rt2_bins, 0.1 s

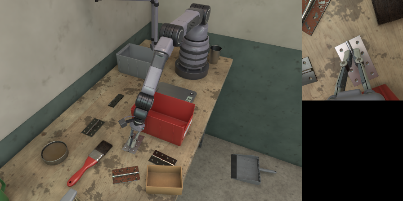R 437 -491 23, 17 -36 -92, -79 -60 9, 4. Camera 1002 -596 763, -71 24 -66, 32 95 0

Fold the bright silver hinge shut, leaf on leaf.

0 128 128 128 128 128 128 255
